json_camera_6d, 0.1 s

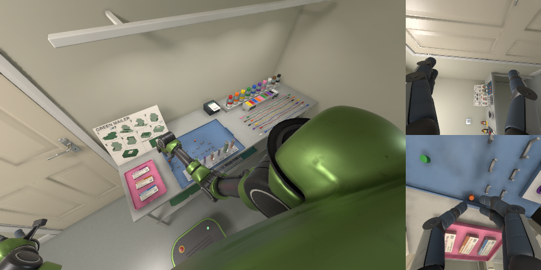R -238 146 931, 7 65 76, 84 37 -39, 21, tips 0 -20 146, 12 19 146, -12 18 147. L -642 298 415, -92 -30 24, 0 62 78, 126, tips 0 75 145, 12 -74 147, -12 -74 147. Base. Head -33 52. Camera 899, 0 -62 -78
{"right": {"position": [-0.238, 0.146, 0.931], "rotation": [0.535, -0.662, 0.525, 0.842, 0.369, -0.393], "gripper": 0.021, "thumb": [0.000, -0.020, 0.146], "index": [0.012, 0.019, 0.146], "middle": [-0.012, 0.018, 0.147]}, "left": {"position": [-0.642, 0.298, 0.415], "rotation": [0.388, -0.724, 0.571, 0.000, 0.619, 0.785], "gripper": 0.126, "thumb": [0.000, 0.075, 0.145], "index": [0.012, -0.074, 0.147], "middle": [-0.012, -0.074, 0.147]}, "base": [0.000, 0.000, 0.000], "head": [-0.579, 0.901]}

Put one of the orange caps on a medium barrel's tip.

{"right": {"position": [-0.238, 0.160, 0.950], "rotation": [0.522, -0.668, 0.530, 0.851, 0.364, -0.379], "gripper": 0.021, "thumb": [0.000, -0.020, 0.146], "index": [0.012, 0.019, 0.146], "middle": [-0.012, 0.019, 0.147]}, "left": {"position": [-0.642, 0.298, 0.415], "rotation": [0.388, -0.724, 0.571, 0.000, 0.619, 0.785], "gripper": 0.126, "thumb": [0.000, 0.075, 0.145], "index": [0.012, -0.074, 0.147], "middle": [-0.012, -0.074, 0.147]}, "base": [0.000, 0.000, 0.000], "head": [-0.579, 0.901]}
